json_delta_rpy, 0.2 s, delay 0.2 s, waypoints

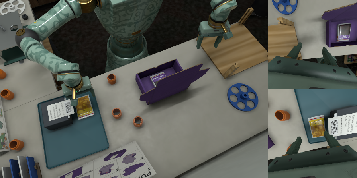R 484 -419 121, 7 0 -100, -8 -100 0, 78. L 519 187 211, 14 0 -99, -36 -93 -6, 70. Camera 851 -346 907, -36 18 -92, 42 91 1

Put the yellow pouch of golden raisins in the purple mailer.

{"right": {"position": {"x": -2.7, "y": -31.8, "z": -20.3}, "rotation": {"roll": -0.3, "pitch": 1.7, "yaw": -0.2}, "grip": 0.66}, "left": {"position": {"x": 0.7, "y": -0.6, "z": -0.5}, "rotation": {"roll": 0.3, "pitch": -0.4, "yaw": 0.3}}}
